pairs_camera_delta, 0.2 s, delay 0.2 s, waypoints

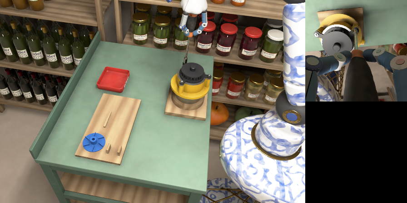R 137 -259 1009, -2 66 75, 71 -52 47, 18, tips 0 -15 145, 16 10 146, -15 9 146. Base. Camera 879, 3 -68 -73

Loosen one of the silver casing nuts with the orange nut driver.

position x=+0 y=+1 z=+1 rotation rx=+1.9 ry=-38.5 rz=-41.8 grip=-15 thumb thumb_x=+1 thumb_y=+13 thumb_z=-7 index index_x=-26 index_y=-10 index_z=-15 middle middle_x=+25 middle_y=-9 middle_z=-14 | base forward=+0 left=+0 turn_left=+0.0
